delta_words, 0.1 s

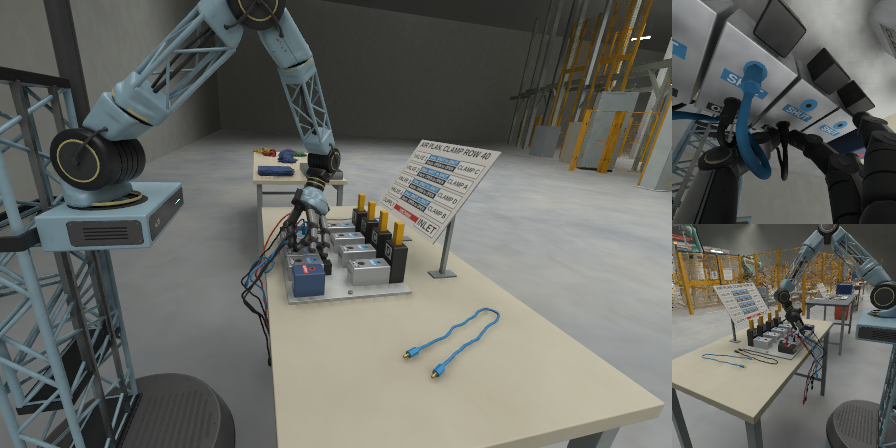R -102 365 875, -26 86 -43, 77 -8 -63, 6, tips 0 -15 175, 30 95 177, 0 13 178, -30 95 176. Base. Camera 1309, 2 32 95, 100 -5 0

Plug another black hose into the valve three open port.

R right 0 cw 1 tipleft 1 close 6t500509495i500514493m500482489r500515491 B500500500
